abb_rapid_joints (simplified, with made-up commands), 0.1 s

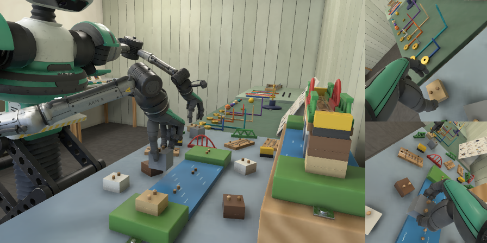R joints 59 33 -52 101 82 -78 -38, 464 -22 91, 0 0 -100, -1 100 0, 39, tips 15 20 124, 24 74 126, 6 74 125, -10 42 57, -22 41 52. L joints 76 104 -88 124 46 -81 112, 348 528 59, 1 0 -100, -17 -99 -1, 65, tips 16 -6 124, 24 -87 125, 6 -87 125, -10 -40 66, -21 -39 59. Torso joints 216. Base. Camera 770 -601 331, -38 89 -23, 92 40 2
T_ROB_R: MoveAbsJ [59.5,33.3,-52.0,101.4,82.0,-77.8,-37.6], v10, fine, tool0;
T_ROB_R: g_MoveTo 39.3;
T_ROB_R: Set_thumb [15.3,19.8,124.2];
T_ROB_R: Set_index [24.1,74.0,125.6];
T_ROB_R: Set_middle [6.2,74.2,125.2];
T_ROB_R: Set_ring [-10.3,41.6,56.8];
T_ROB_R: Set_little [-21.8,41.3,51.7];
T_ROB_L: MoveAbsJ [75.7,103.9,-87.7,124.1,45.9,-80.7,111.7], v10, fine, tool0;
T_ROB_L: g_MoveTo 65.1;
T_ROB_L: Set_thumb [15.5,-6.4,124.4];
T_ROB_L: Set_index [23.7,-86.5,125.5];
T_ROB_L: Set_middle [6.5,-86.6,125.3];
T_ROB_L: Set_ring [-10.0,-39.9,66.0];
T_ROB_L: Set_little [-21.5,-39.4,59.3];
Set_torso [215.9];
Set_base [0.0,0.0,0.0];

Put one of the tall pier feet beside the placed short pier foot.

T_ROB_R: MoveAbsJ [61.5,32.3,-50.6,92.5,83.9,-78.8,-44.7], v400, fine, tool0;
T_ROB_R: g_MoveTo 24.5;
T_ROB_R: Set_thumb [16.2,33.3,121.5];
T_ROB_R: Set_index [23.4,66.5,124.5];
T_ROB_R: Set_middle [5.9,67.4,123.3];
T_ROB_R: Set_ring [-10.5,41.6,56.8];
T_ROB_R: Set_little [-21.7,41.9,51.0];
T_ROB_L: g_MoveTo 65.3;
T_ROB_L: Set_thumb [15.6,-6.4,124.4];
T_ROB_L: Set_index [23.6,-86.2,125.4];
T_ROB_L: Set_middle [6.4,-86.8,125.3];
T_ROB_L: Set_ring [-10.1,-40.0,65.8];
T_ROB_L: Set_little [-21.4,-39.4,59.5];
Set_base [0.1,0.0,0.0];
